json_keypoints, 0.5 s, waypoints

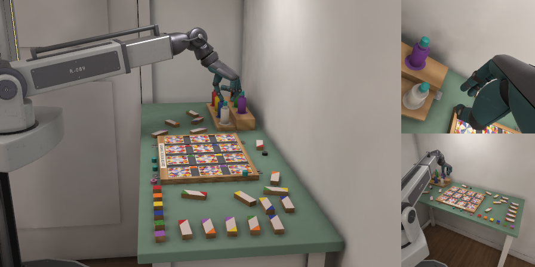R 647 380 135, 0 0 -100, 100 9 0, 23, tips 15 29 122, 24 66 123, 6 66 123, -9 31 79, -18 33 71. Base. Camera 814 -1173 557, -16 93 -34, 99 17 0
{"arm": {"points": [647.2, 379.8, 255.3, 625.7, 377.7, 135.4, 668.1, 381.5, 135.2], "thumb": [15.2, 28.6, 121.7], "index": [23.6, 66.2, 123.4], "middle": [6.4, 66.2, 123.1], "ring": [-8.7, 31.3, 78.6], "little": [-18.4, 32.6, 70.6]}, "base": [0.0, 0.0, 0.000]}

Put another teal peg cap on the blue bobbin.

{"arm": {"points": [693.5, 197.4, 228.1, 672.2, 194.2, 108.1, 714.2, 200.3, 108.0], "thumb": [15.3, 28.8, 122.6], "index": [23.6, 66.2, 123.2], "middle": [6.4, 66.3, 123.1], "ring": [-8.7, 31.2, 78.2], "little": [-18.2, 32.8, 71.2]}, "base": [-0.1, 0.0, 0.000]}
